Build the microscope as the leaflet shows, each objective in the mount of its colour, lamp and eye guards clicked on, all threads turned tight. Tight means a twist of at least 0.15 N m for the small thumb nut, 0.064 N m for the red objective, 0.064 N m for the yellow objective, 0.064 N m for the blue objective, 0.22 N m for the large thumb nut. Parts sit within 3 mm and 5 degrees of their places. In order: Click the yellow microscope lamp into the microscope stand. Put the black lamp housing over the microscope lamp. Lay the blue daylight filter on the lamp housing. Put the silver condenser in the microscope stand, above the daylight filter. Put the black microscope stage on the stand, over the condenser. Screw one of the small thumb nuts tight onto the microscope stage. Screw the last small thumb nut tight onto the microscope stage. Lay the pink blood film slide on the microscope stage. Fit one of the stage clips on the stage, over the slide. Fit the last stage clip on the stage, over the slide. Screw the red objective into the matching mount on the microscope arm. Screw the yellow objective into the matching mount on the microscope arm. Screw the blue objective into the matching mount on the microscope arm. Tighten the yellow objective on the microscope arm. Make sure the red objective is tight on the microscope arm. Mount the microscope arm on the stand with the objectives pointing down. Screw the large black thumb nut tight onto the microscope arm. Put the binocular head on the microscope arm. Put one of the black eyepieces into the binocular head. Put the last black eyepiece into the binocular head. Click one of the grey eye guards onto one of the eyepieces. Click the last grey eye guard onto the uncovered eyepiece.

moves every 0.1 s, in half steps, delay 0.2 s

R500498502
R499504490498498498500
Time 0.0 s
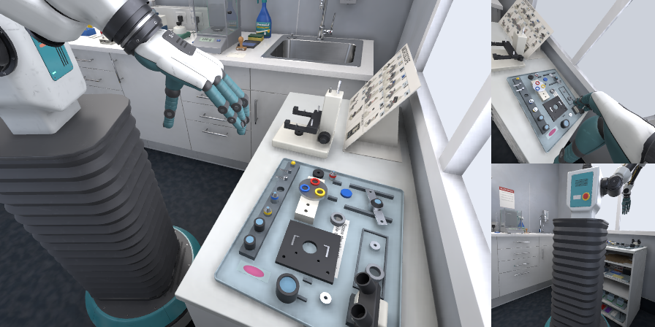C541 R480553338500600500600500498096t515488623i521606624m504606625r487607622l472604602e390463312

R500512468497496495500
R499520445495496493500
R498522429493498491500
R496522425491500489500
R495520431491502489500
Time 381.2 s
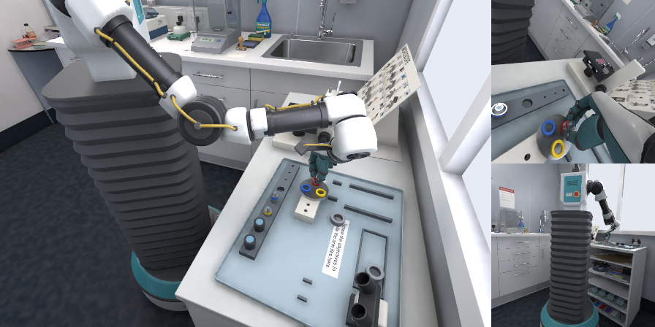C541 R546624378500600499512501599014t515532624i524560626m506562625r490540561l479540555e468573368

R498496502502612498500t502511497i498492498r500501498l500501498
R498496502500612500500
R497498504500612500500
R500498502498610500500m500494498r499501499l500501499
R500498502498610500500
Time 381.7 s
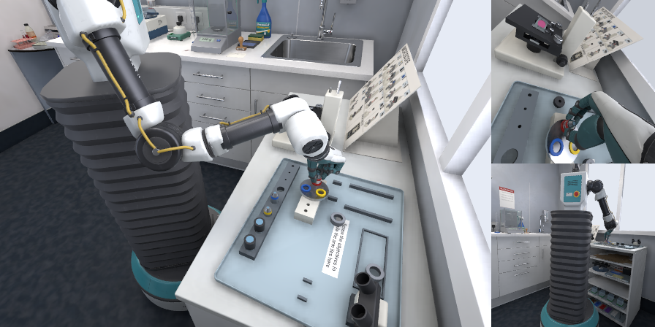C541 R546624379499600500589500546013t515533624i524560626m506561625r491541558l479540552e446585368

R498498502498614500500
R498498500498618500500r500501499l500501499
R498498500498622502500
R498498502498622502500
R498498502498622502500
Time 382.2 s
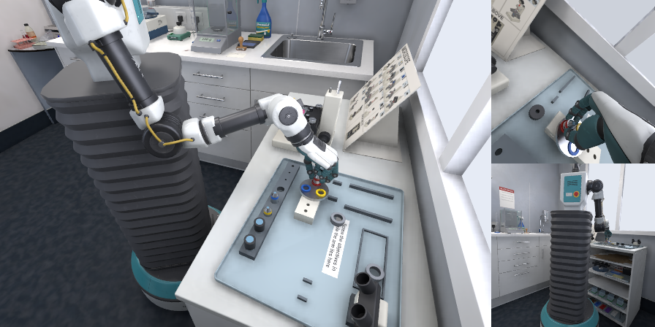C541 R546624379500600501586501449013t516533624i524560626m506561625r490542556l478542551e445590392

R498498502498624502500
R498496502498622502500
R498496502500622500500
R498496502500608500500
R496496501498566500500
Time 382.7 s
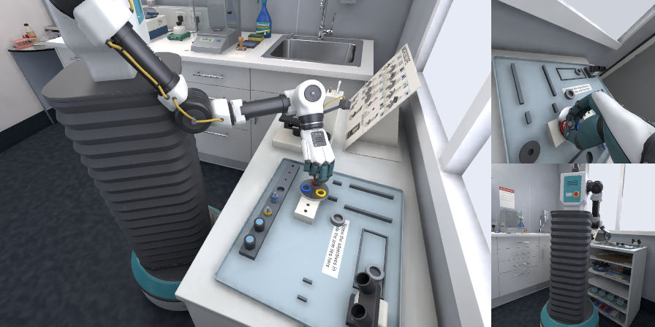C541 R546624379500600501497501400013t516532624i524560626m506561625r490542556l478542551e466580404

hold
hold
R496496501
hold
Rt500510497i498493498m500497499r500501500
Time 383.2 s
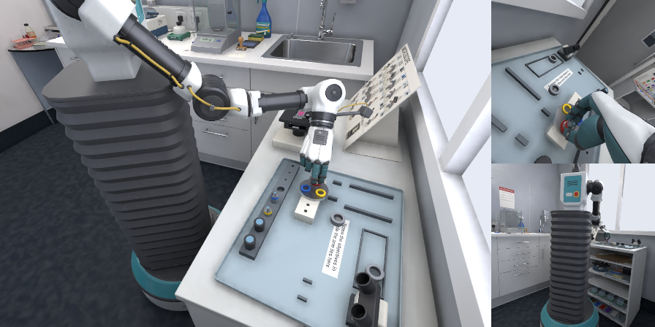C541 R546624379500600500468500405013t516532625i524560626m506560625r490542556l478542551e473574405

Rt500505499i499497499m500498499
R498494500500496500500t500499500i500501500m500501500r500499500
R498496500502464500500t500498500i500503500m500503500r500499500
R500496500502420500500t500496500i500505500m500505500
R498498502500388500500t500496500
R496496501498378498500m500502500
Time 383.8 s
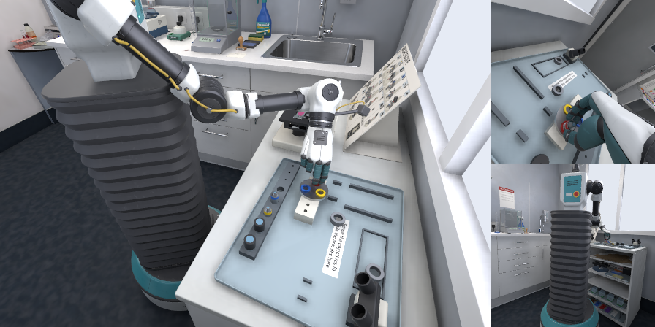C541 R546624379499600501494501400019t516529625i524563626m506563625r490542556l478542551e467579404

R496496501500378498500t500499500i500503500r500499502l500499501
R500496502500380498500i500501499r500499506l501498505
R500496500500378498500r500499505l500498504
R500496502500378498500t500501499m500501500l501498504
R500496502500380498500r500500502l500499504
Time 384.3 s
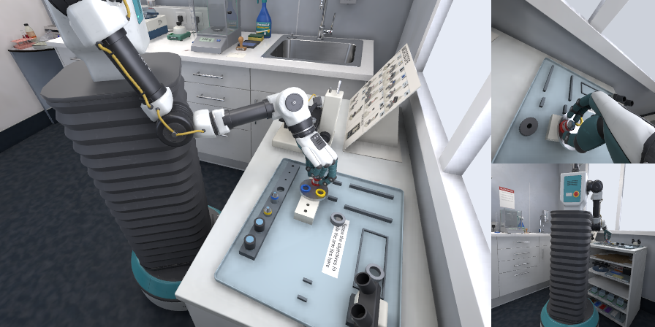C541 R545624378499600500584501446025t516527625i524566625m506565625r490540561l478540554e446590393

R500496502502384498500t499501500r500500502
R500496502502388498500r500500502
R499496504502390500500r500500502l501500502
R499496504502390500500r500500502
R500494502502388500500r500500502
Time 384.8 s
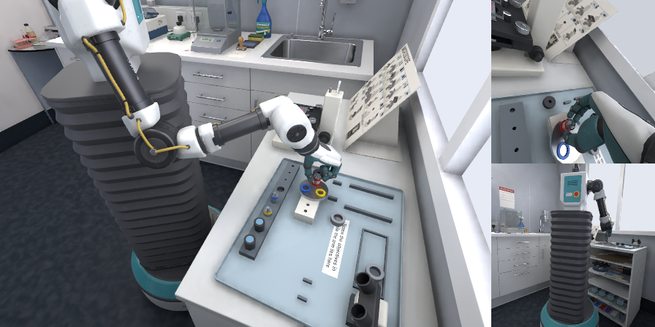C541 R545624378500600499590501543024t515528625i524566625m506566625r490540564l478539559e446586369

R500494500502390500500
R500494500502390500500
R500494502502392500500
R499494504502398500500
R499494504502406502500
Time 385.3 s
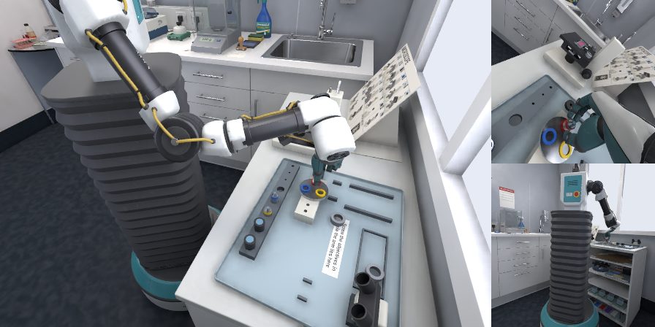C541 R546624378501600499516501599024t515528625i524566625m506566625r490540566l479539560e466574367

R497494504500420502500
R495492503500448500500
hold
hold
hold
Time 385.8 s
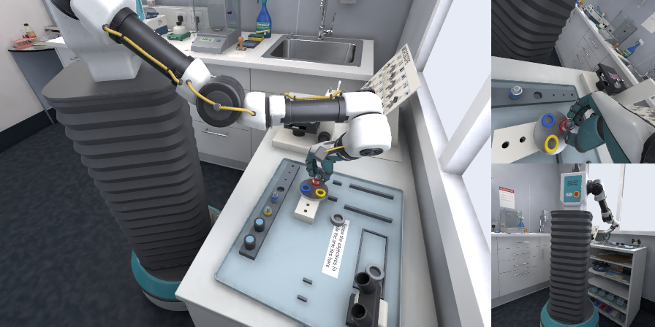C541 R546624379501600501461500592024t515528625i524566625m506566625r490540566l479539560e483562376

hold
R498498502t500506500i500496500m501496500
R498498502
Rt500506500i500496500m500496500
R498496502500506500500t500500499i500496500m500495500
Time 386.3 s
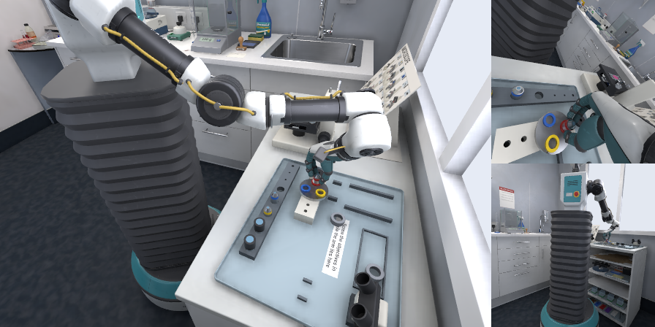C541 R546624378501600500461500592018t515531625i524563625m507564625r490540566l479539560e483562377

R498498502500534500500i499500500m500495500
R496498501500564500500t500504499i499499500m500500499
R494496499500582500500t501510498i499498499m500500499r500500499l500500499
R496496499500596500500t502513497i500495498m500498498r500500497l500500497
R498496502500606500500t503513497i499493498m499495498
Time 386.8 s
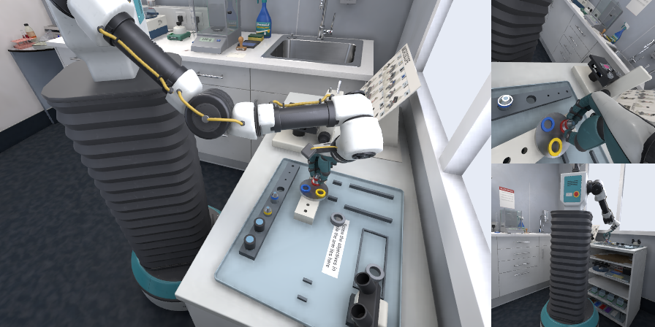C541 R546624378501600500497500600016t514532624i523563626m506562625r490540566l479539560e472571370

R495496503500610500500t503511497r500500497l501500497
R497496506500610498500r500500497l501501497
R499496506500612498500
R499496504500610498500r500500497l500500498
R499496504500610498500r500500497l500500498
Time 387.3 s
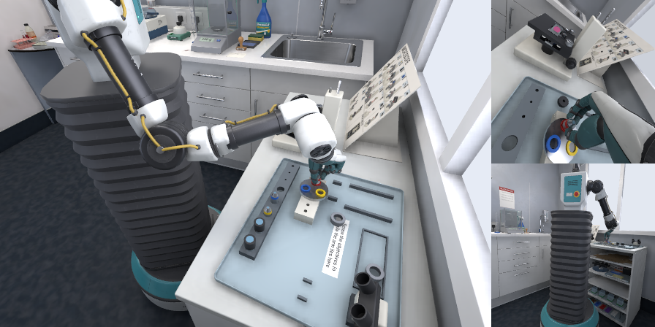C541 R545624378499600499579501561014t514534624i524563626m506561625r491540561l479540555e449583365

R499496504500614498500
R502496502498616500500
R502496502498618500500r499501498l500501498
R502496502498622500500
R502496502498622500500
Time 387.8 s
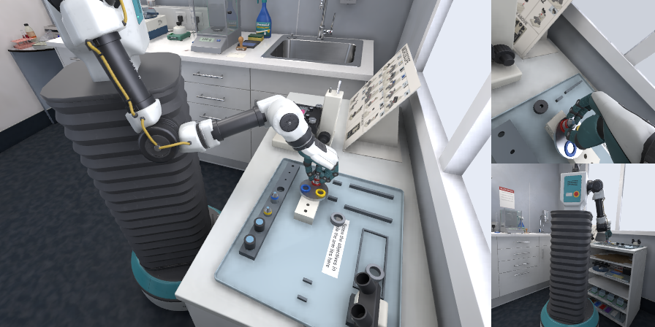C541 R545624378499600501594501467014t514533624i524563626m506560624r490540558l479540552e444590387

R502496502498622502500m501497499r500502499l500501499
R502496502498624502500
R502496500498624502500
R502496500498624502500
R500496500496606501500
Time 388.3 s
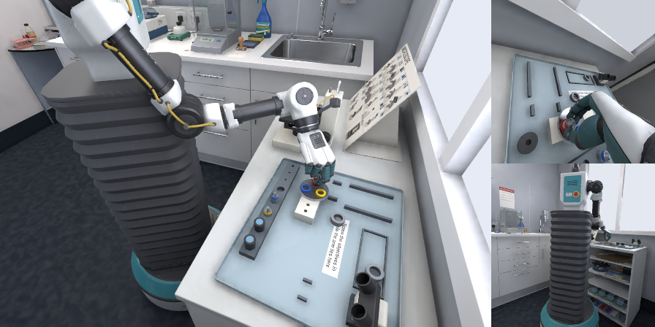C541 R545625379500600502517502401014t514533624i523562625m507560624r490543556l478542551e461583403

R498494500496562501500
hold
hold
hold
Rt502508498i499496499m500498499
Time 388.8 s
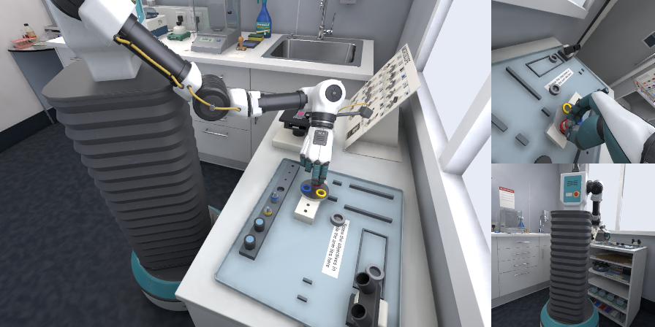C541 R546624379500600500469500405014t513533624i524562625m507560625r490543556l478542551e473574405

R498494502500490500500t500501500i500499500m500499500
R498494502500450500500t500498500i500502500m500502500
R498494502500406500500t500496500i500504500m500504500
R498496502500380500500i500504500m500504500
R498496502500376500500i500502500m500503500
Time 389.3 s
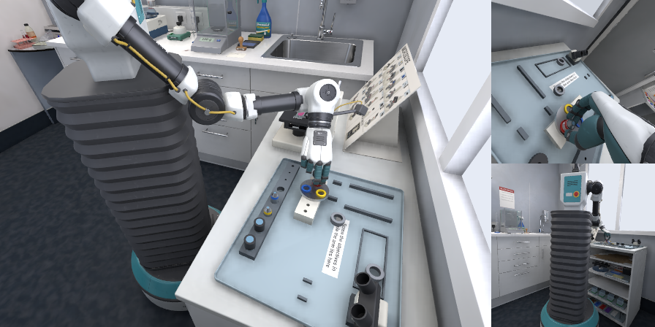C541 R546624378500600501501501400018t514530625i524564626m507563625r490543556l478542551e465580404

R498496502500374500500t501498500r500498503l500499501
R498496502498384498500r500498506l500498505
R500496502498422498500r500499505l500499504
R500496502500468498500r500500503l501499506
Rr500500502
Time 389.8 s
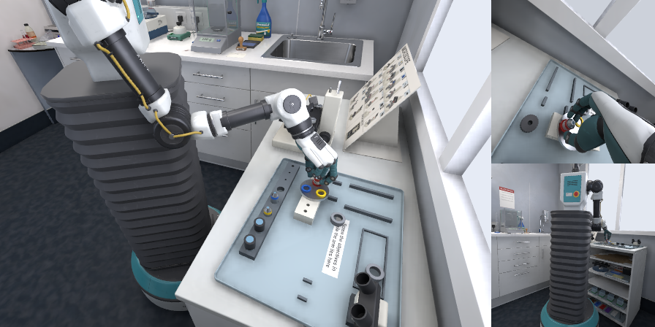C541 R545624378500600499583500445024t514527625i524566626m507565625r490541561l478540554e446590394

Rt501500500r500500502l501499504
Rr500500502l500500502
Rr500500502
Rr500500502
R500500500
Rr500500502
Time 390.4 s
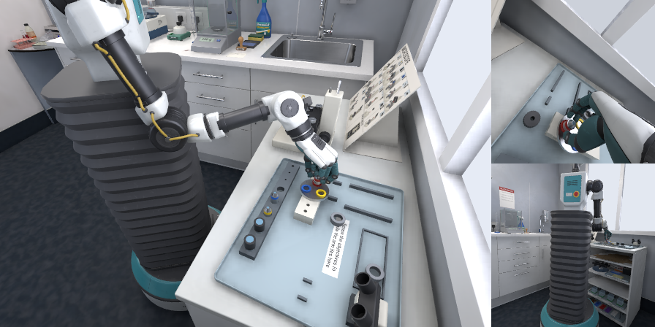C541 R546624379500600500585500447024t515527625i524566626m507565625r490541564l478539559e446590393

hold
hold
Rt500506500i500494500m500496501
R500498500500502500500
Ri500494500m500495500
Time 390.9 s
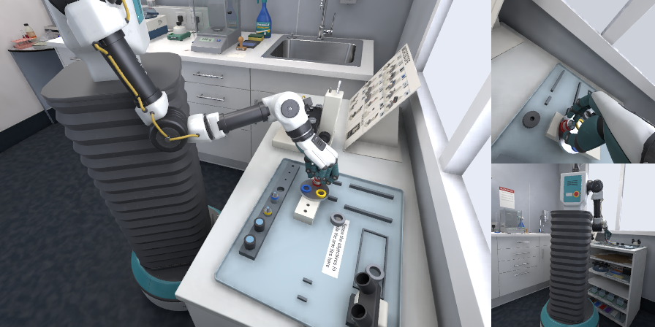C541 R546624378500600500585500447022t515528625i524565626m507565625r490541566l479539559e446590393

R498498502500506500500t500501500i500499500m500494500
R498498502500528500500t500503499i500498499m500498499
R498498502500556500500t501510497i499494498m499496498r500500499
R498498502500570500500t501517495i499491497m499493496r500500497l501500497
R500496502500574500500t502518494i498491497m499492496
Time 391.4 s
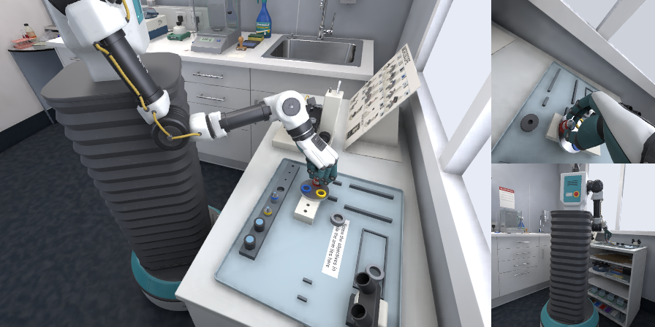C541 R546624378500600500573500431015t515531625i524561626m507561626r490541566l479539559e448589396

R500496502500576502500t504516495r500500497
R498496502498576502500t505514496i498493498m500494498r500500497l500500498
R498496500498578500500t507515495i498492497m500493497l500500498
R498496500500576500500t507517494i498491497m500492496r500500497l500501498
R498496500500576500500t508519494i498491497m499491496r500500497l501501498
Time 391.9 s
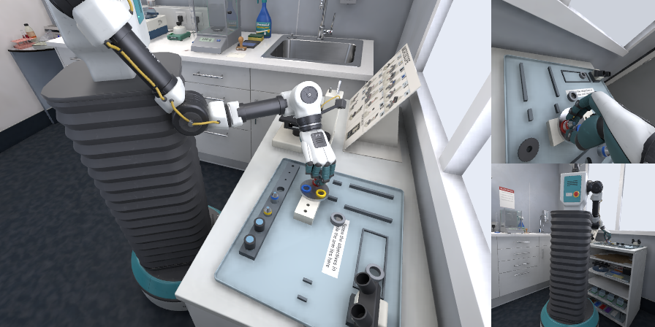C541 R546625378500600500515500401013t511533624i524560625m506561625r490541562l479539555e462582404

R498494502500570500500t510520493i498490497m499491496l500501498
R498494502500548500500t511520493r500501497l500501498
Ri497489496l500501498
hold
Rt512519493m500493497r499501499l500501499
